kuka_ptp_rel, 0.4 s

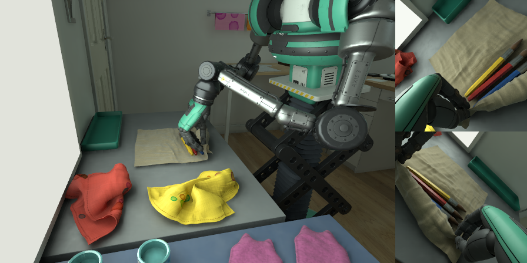R joints 3 39 -40 133 -1 -79 50, 349 -113 751, -5 -2 -100, 100 7 -5, 0, tips 16 46 120, 21 58 125, 4 55 124, -13 53 122, -28 55 109. L joints 21 20 -35 114 17 -100 35, 397 82 769, -37 4 -93, -92 10 37, 0, tips 16 -37 125, 22 -49 125, 7 -48 126, -12 -47 122, -28 -48 110. Torso joints 238. Base. Camera 562 718 1089, -22 -89 -39, -97 23 2

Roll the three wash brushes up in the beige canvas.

R: PTP_REL {A1 3.71, A2 -1.31, A3 1.62, A4 -1.36, A5 6.51, A6 -3.84, A7 -3.40}
R: SET_little({little_x -0.1, little_y -1.0, little_z 0.0})
L: GRIP(0.1)
